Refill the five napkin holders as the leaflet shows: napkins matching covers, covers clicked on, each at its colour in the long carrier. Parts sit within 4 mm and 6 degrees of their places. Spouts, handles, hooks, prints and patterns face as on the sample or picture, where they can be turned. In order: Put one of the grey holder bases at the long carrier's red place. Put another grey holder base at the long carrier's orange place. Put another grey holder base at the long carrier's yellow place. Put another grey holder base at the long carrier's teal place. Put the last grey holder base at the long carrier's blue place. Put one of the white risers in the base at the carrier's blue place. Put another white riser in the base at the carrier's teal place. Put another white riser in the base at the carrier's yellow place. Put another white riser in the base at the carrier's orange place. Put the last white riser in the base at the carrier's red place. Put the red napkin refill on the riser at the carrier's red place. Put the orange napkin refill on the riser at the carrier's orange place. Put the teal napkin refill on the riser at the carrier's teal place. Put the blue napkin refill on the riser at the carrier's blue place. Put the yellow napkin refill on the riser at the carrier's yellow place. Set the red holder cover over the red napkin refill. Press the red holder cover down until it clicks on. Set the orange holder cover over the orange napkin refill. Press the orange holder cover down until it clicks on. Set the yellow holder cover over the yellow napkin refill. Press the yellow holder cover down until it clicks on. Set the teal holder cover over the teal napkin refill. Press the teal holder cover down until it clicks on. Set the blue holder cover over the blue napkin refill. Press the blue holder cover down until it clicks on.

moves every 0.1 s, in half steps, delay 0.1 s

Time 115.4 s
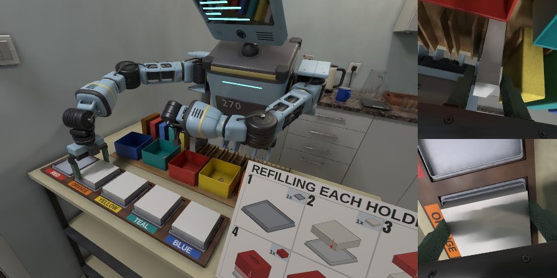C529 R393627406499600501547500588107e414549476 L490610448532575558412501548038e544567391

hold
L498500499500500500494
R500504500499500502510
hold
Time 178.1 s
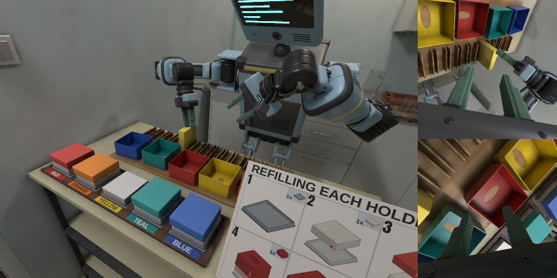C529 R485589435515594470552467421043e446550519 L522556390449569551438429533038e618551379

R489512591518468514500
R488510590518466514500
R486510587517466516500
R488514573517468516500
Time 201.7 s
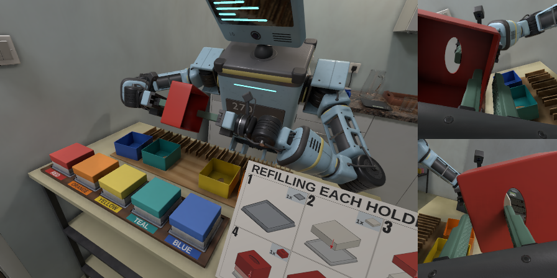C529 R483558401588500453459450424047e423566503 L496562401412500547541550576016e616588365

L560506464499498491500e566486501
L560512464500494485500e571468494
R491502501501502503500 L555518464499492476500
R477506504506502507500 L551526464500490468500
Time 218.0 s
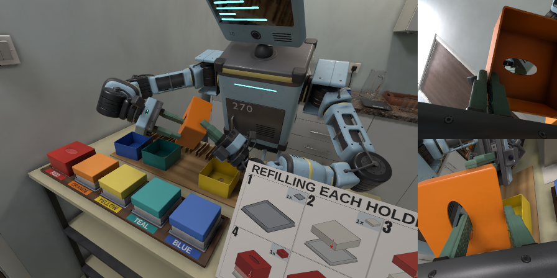C529 R482571391592538503484548414047e428560466 L498563387422447534467581549012e617584363

hold
L505504498
L513510494
L527520487e525494497
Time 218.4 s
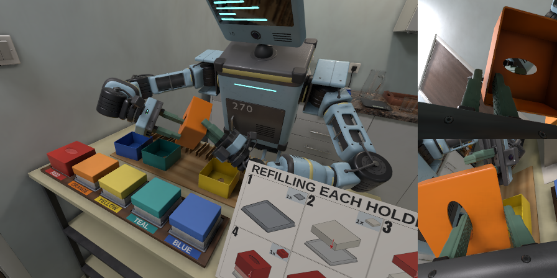C529 R482571391592538503484548414047e428560466 L498563387422447534467581549017e617584363

L542530480e539492499
L545534479502498494500
L535530484506498485500
R494502500499500502500 L519526490509496473500
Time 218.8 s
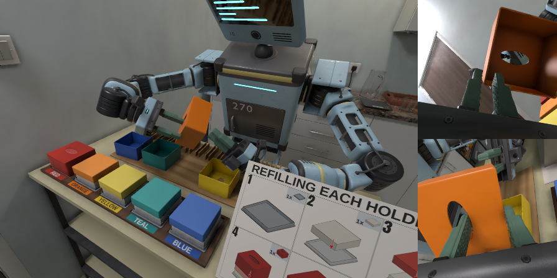C529 R483571391592538503484548414047e428560466 L506569383420449533469581550017e624583363

R478502500501500507500 L508520497509494467500
R454506501501498518500 L503518499510494463500
R426510501501498529500 L501516498512494464500
R407514501501498535500 L501516498511494461500
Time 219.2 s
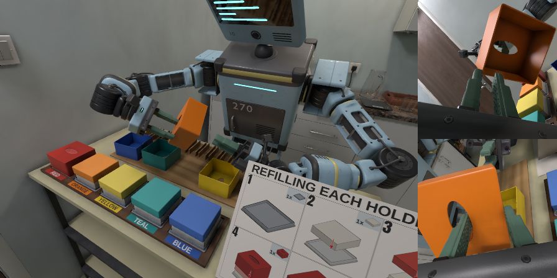C529 R476572391589546504480546414047e428558465 L508574382409468526487582555017e633580363

R396514501502496538500 L500518500511494461500
R393514502501496539500 L503518499510494463500
R392518502503498542500 L504520500512494464500
R392522502503498542500 L504518500513494462500
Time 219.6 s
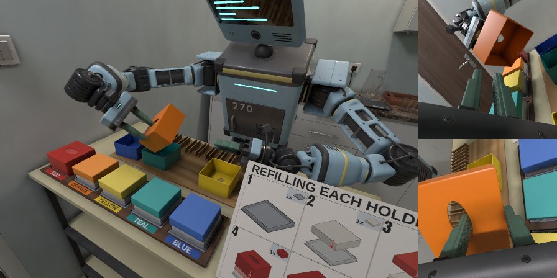C529 R453575392573569507470540414047e428551463 L509577381402492520506578562017e638577363

R392530502503496540500 L504518501511494461500e501518507
R392538502501496539500e510472480 L504518500511492461500e496514505
R390544501501496541500 L504520500511494461500e491500496
R388542500500496543500 L506518500510494463500e486484488
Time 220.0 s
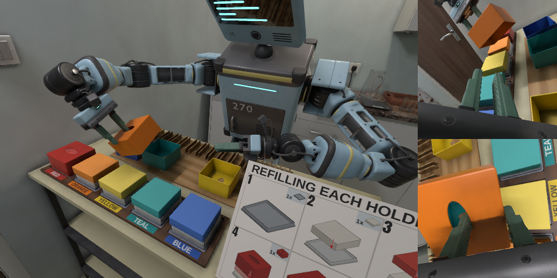C529 R430582393550586509461532414047e430545459 L510581381403519515523568569017e639580365

R390546501503498542500 L506522502510494463500e483478484
R401546499501498539500 L506522500511492461500
R423546499500496537500 L508522501511494461500
R448546501502496533500 L510522502513494462500
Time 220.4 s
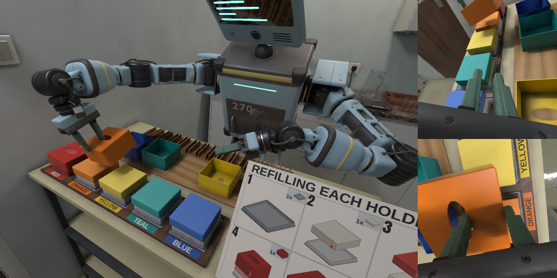C529 R408591393523597511455521413047e432543454 L511586381411544512537553576017e635575362

R472540500500498526500 L510520502512494464500
R490528498500500515500 L509520504510494463500
R497514501 L510520502511494461500
R500504500 L509518504511494461500
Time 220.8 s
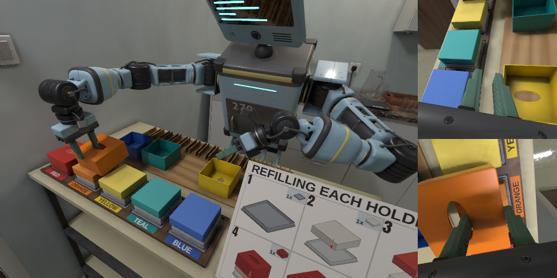C529 R403598393507599512453514413047e431545456 L513590382425565513545535582017e629570358

L510520502511494461500
L510526502510494463500
L510536502510492463500
L507544503512494466500
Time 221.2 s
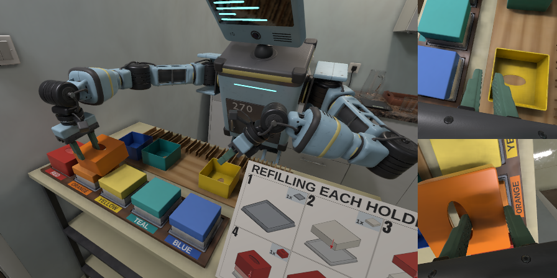C529 R403599393507599512453514413047e431545456 L516595382445582516548515586017e620565356

L506548502510494470500
L504538501506496479500
L504520501503498488500
L502508501
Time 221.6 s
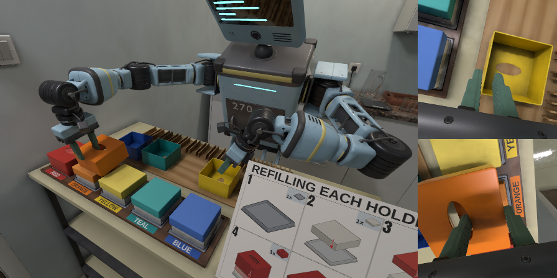C529 R402599393507599512453514413047e431545456 L517604382462590520546500589017e613565356

hold
hold
hold
R488498502494500504500
R474498505491500507500
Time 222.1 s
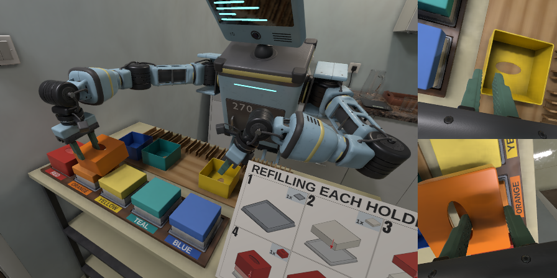C529 R403599393507599512453514413047e431545456 L517605382462591520546500589017e612565356

R461496510485500509500
R457496511484498509500
R469498507489500506500
R488504502
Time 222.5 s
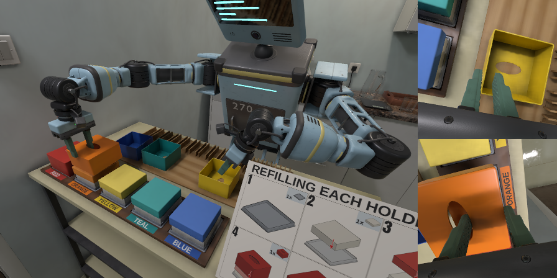C529 R395598395501600503453503412047e428545463 L517605382462591520546500589017e612565356

R498512499499500502500
R500520500
R499522502
R500522500
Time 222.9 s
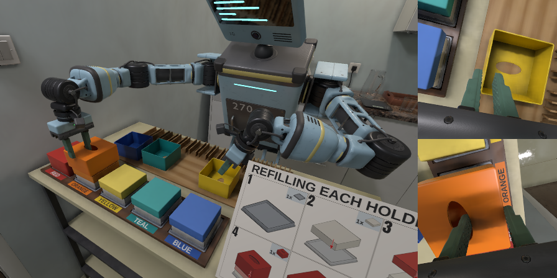C529 R394600395499600501453500412047e427546464 L517605382462591520546500589017e612565356

R500522500
R500520500
R500516500
R500512500
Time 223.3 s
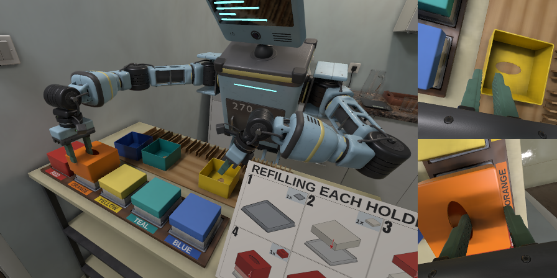C529 R394605395500600501453500412047e427548464 L517605382462591520546500589017e612565356

R500508500
hold
hold
hold
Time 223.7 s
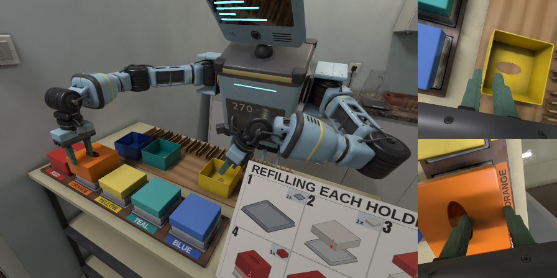C529 R394607395499600501453500412047e427549464 L517605382462591520546500589017e612565356

R504506501499500504500
R507514503497500507500
R509520504497500507500
R509518504497500507500
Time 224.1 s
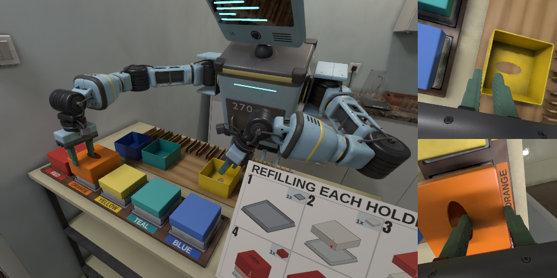C529 R395609395496600499453497412047e427550466 L517605382462591520546500589017e612565356

R506516502
R500516500
R494512498
R491506496
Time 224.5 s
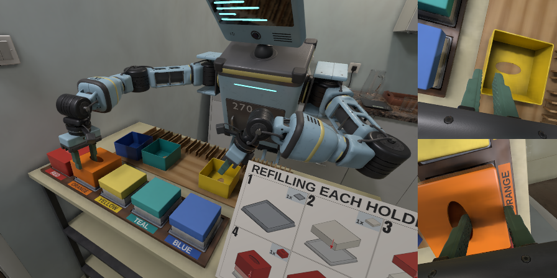C529 R395613396493600498453495412047e426551469 L517605382462591520546500589017e612565356

R489508496503500493500
R491514496503500486500
R496514499502500490500
R502508501
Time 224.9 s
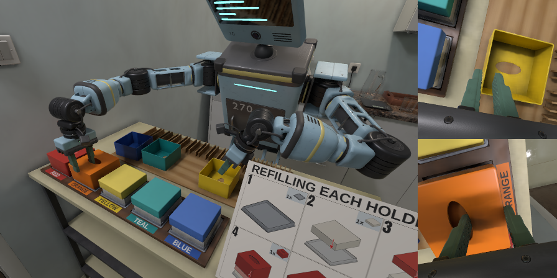C529 R393615395500600500453500412047e428553464 L517605382462591520546500589017e612565356

R504504501
hold
hold
hold
R500498500500500500510
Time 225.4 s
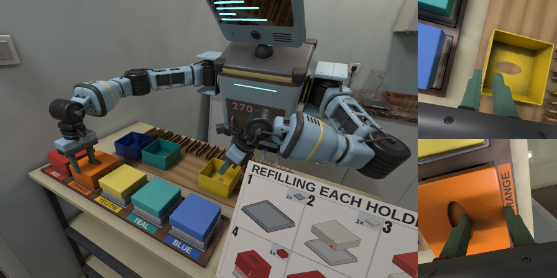C529 R394616395500600500453500412047e428553464 L517605382462591520546500589017e612565356

R502498501500500500505
hold
hold
R499496502
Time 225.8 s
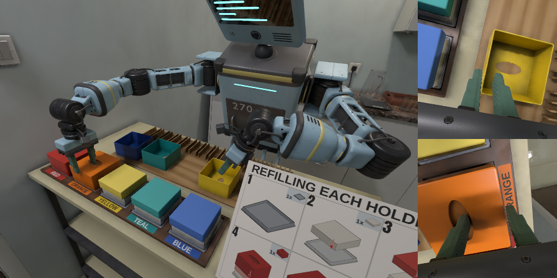C529 R394615395500600500453500412052e428553464 L517605382462591520546500589017e612565356

R502484505
R510480517
R520488536
R522500541
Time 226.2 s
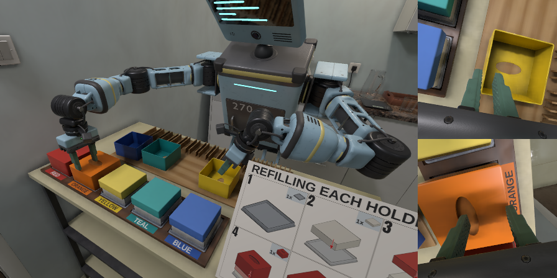C529 R396613398500600500453500412052e426552467 L517605382462591520546500589017e612565356

R516510530
R507514514
R503516503
R502518501
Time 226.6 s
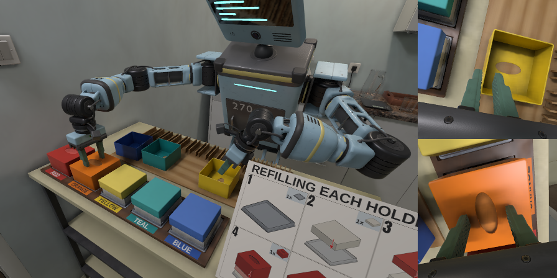C529 R398615403500600500453500412052e424552476 L517605382462591520546500589017e612565356

R500518500
R500524500
R500528500
R500532500
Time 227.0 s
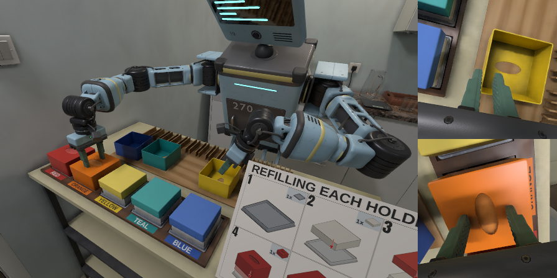C529 R398615403500600500453500412051e424553475 L517604382462591520546500589017e612565356

hold
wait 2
R500520500 L497510497
R500506500 L497522497
R500480500 L499538497
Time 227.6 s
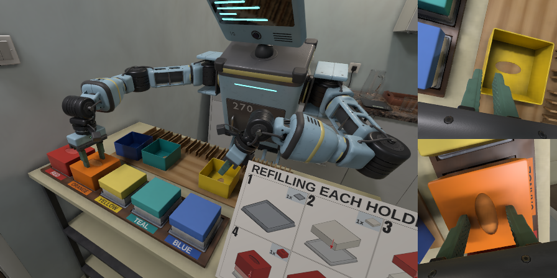C529 R398615403500600500453500412051e424553475 L517606382462591520546500589017e612565356

R500452500e497472503 L501546498498500499500
R501434498 L503548499
R506438500499500497500 L501544498e502514505
R527446496501500487500 L500544500
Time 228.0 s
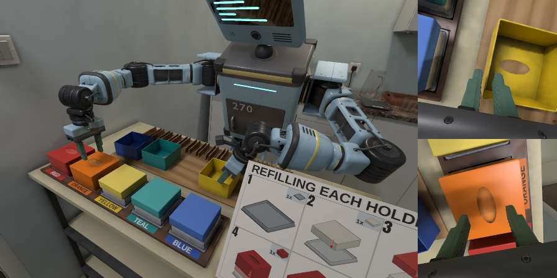C529 R399605403500600500453500412052e423549476 L517616382463591519546500589017e613570357

R551446490501500477500 L498538499
R572446486502500468500 L500528500
R582442483502500462506 L501512498500500500500
R587442483501500460500
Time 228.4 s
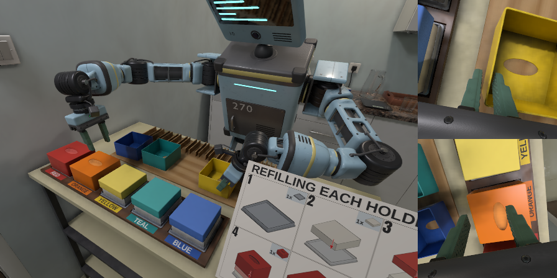C529 R411594401519598500454509412052e424545475 L517622382463591519546500589017e613573358

R588442486501500460500 L500502500500500500484
R588444486503500460500
R586446485503500460500
R586454485501500460500
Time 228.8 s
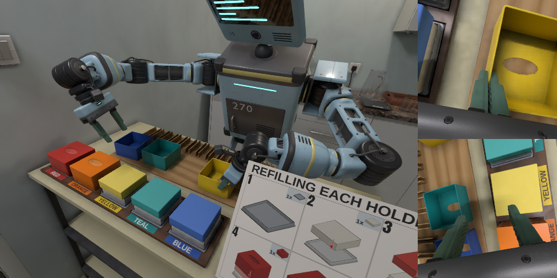C529 R429581397546589501458523412058e425544470 L517623382463591519546500589002e613573358

R584460484501500460500
R584464484501500460500
R584464484502500458500e504514489 L500498500
R584464484501500460500 L500486500
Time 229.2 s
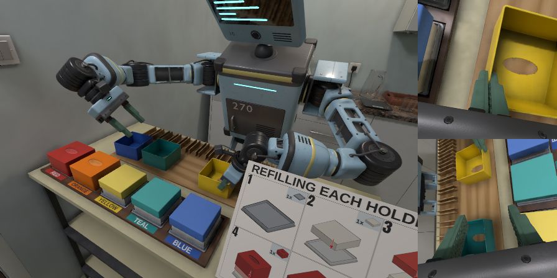C529 R448572394570571502467535412058e426547467 L517623382463591519546500589002e613573358

R581468485501500460500 L500468500
R578476488502500462500 L500440500
R572488492501500466500 L502418501
R559498498500500474500 L499402502e494448487
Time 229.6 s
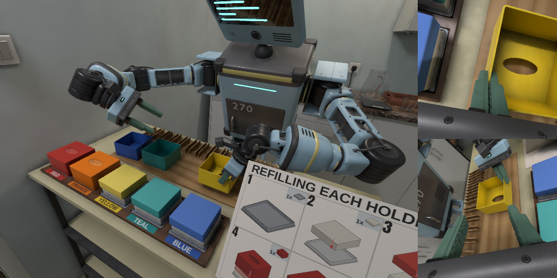C529 R465566391587548503478544413058e427551465 L517613382463591519546500589002e613570357

R542506502501500481500 L497400501499502504500e494446489
R522506500500500489500 L493416501497504514500
R507504499 L491442501494504521500
L485464500493506529500
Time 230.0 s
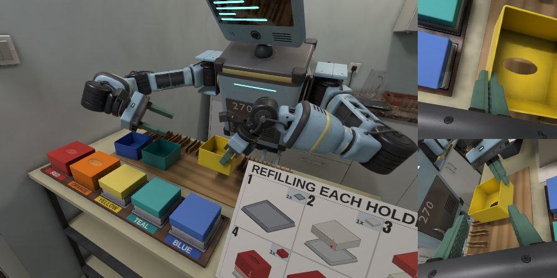C529 R473567391593538503484546413058e427556465 L516594382457589518547505588002e613561355

L480472501490506535500
L480478501490506537500
L483476500489508539500
L482478501489508539500
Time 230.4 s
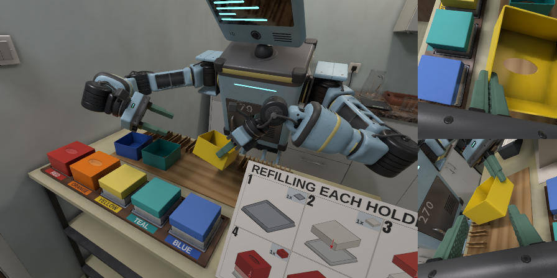C529 R473567391593538503484546413058e427557465 L512588382437576514548524585002e619563356

L483476500489506539500
L482476501490506537500
L484476502490506537500
L484476502489506539500
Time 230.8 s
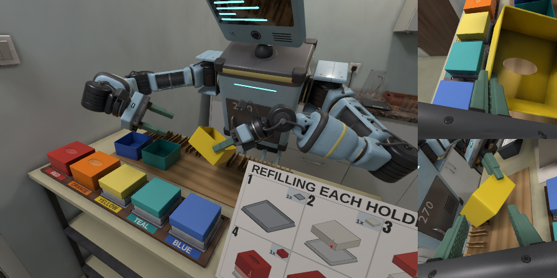C529 R473567391593538503484546413058e427557465 L508583382419557512543544579002e625569358

L485476500489506539500
L485476500489508539500
L486478503490508537500e516526513
L486480503490506537500e512526513
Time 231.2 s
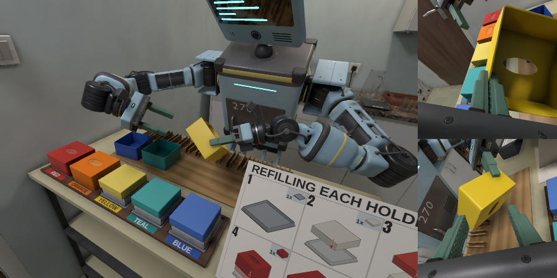C529 R473567391593538503484546413058e427556465 L505578383407533513532561573002e630576361

L487480501489506539500
L488480502489506539500
L490480504490506537500
L488480504490506537500
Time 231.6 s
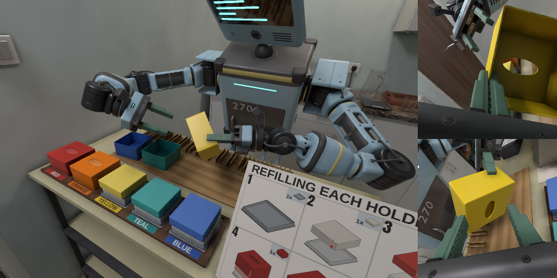C529 R473567391593538503484546413058e427556465 L502574384402507516517574566002e631582363

L488480504489506539500
L490480503487506538500
L491480505487506538500
L491480505489506539500
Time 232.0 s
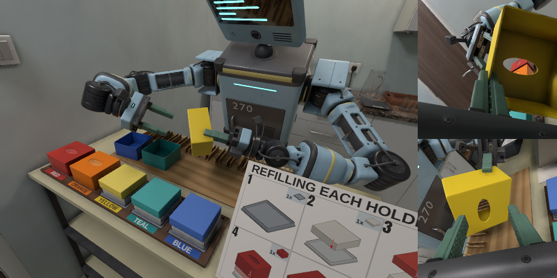C529 R473567391593538503484546413058e427556465 L500569385404482522498581558002e630583364

L491480505490508537500
L492480503490508537500
L494480504490506537500
L494484504492504531500
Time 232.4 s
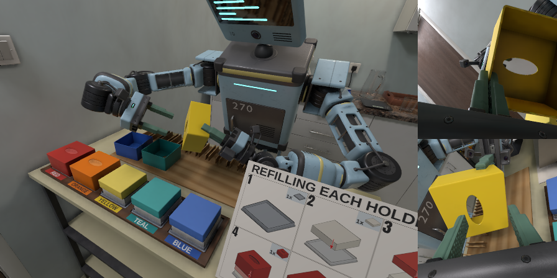C529 R473567391593538503484546413058e427556465 L498565386414459530478583552002e623584363

L496486505492504525500
L497490501496504516500
L498496499499502508500
L500498500
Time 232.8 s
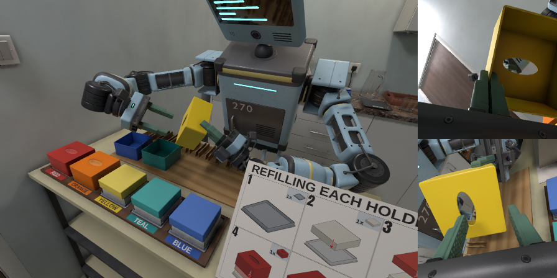C529 R473567391593538503484546413058e427556465 L498563386422447534467580549002e617586364

hold
hold
hold
R508504501
R519508501502500501500
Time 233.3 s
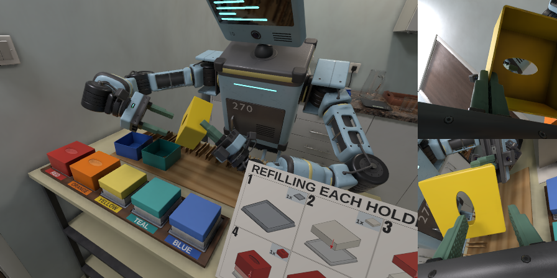C529 R473567391593538503484546413058e427556465 L498563386423447534466580549002e617587364

R530512501504500501500
R537514500
R534514501
R527510502
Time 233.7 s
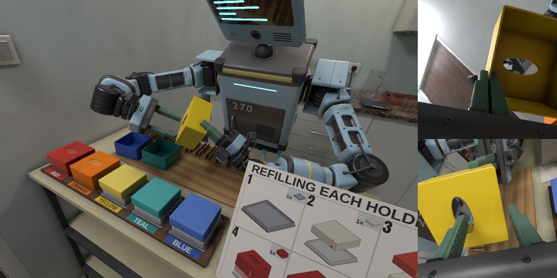C529 R480570391592538503484547414058e428558466 L498563386423447534466580549002e617587364

R517506500
hold
R503502499
R502502501500500500485
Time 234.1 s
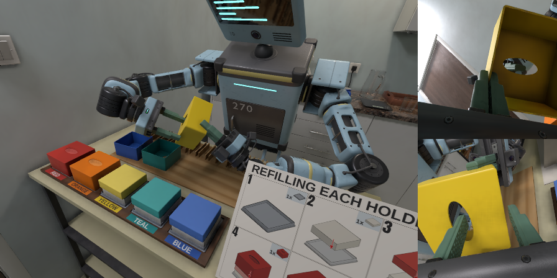C529 R483571391592538503483547413058e428559466 L498563386423447534466580549002e617587364

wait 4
R498500499500500500494
hold
hold
hold
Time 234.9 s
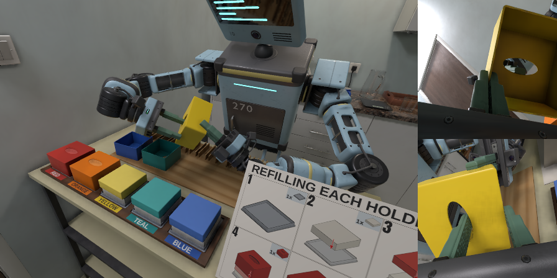C529 R483571391592538503484547413046e428559466 L497563386423447534466580549002e617587364

L500500500500500500515
hold
hold
hold
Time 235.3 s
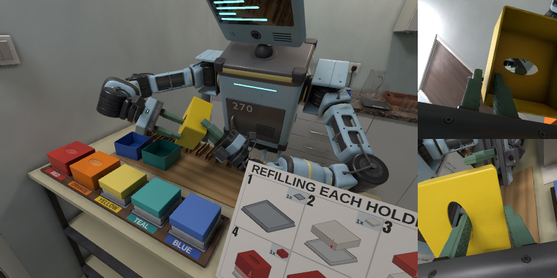C529 R483571391592538503483547413046e428559466 L497563386423447534466580549017e617587364

L505504498
L515510495
L528518490
L542528482
L545532479
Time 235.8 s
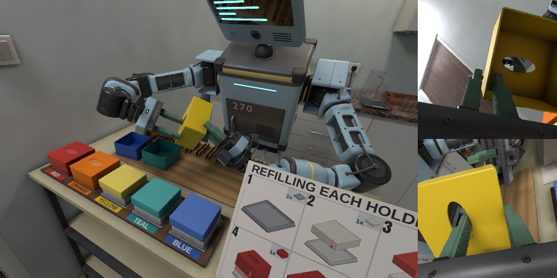C529 R483571391592538503483547413046e428559466 L501565385423447534466580549017e620587364

L535524484e530494499
R496500499501500503500 L521514491e516492498
R488504497501498507500
R473510491502498516500
